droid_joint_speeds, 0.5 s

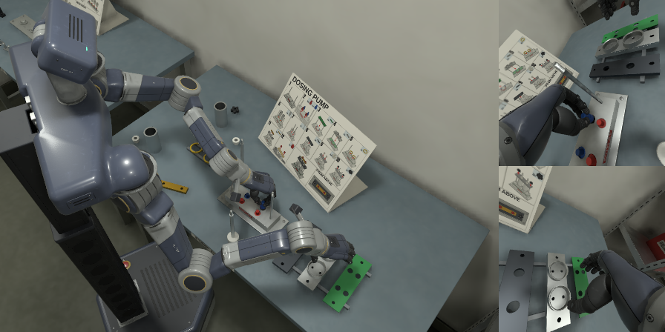R joints 62 37 -36 83 30 -76 -12, 517 -464 982, 0 1 -100, 98 -17 0, 71, tips 15 4 125, 21 90 126, 4 90 125, -12 91 121, -28 92 108. L joints -12 63 -89 73 28 -68 72, 449 -188 940, 2 -1 -100, -91 41 -2, 4, tips 15 -37 125, 24 -55 125, 6 -56 126, -10 -41 59, -21 -41 53. Torso joints 689. Base. Camera 65 -837 2123, 28 54 -79, 89 -46 0

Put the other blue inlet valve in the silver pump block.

[0.00, -0.01, 0.00, 0.00, 0.00, 0.01, 0.00, 0.26, 0.000, 0.000, 0.000, 0.000, 0.000, 0.000, 0.000, 0.000, 0.000, 0.000, 0.000, 0.000, 0.000, 0.000, 0.000, -0.01, -0.06, -0.06, -0.08, -0.06, 0.10, 0.05, 1.00, 0.000, 0.000, 0.000, 0.000, 0.000, 0.000, 0.000, 0.000, 0.000, 0.000, 0.000, 0.000, 0.000, 0.000, 0.000, 0.003, 0.000, 0.000, 0.000]
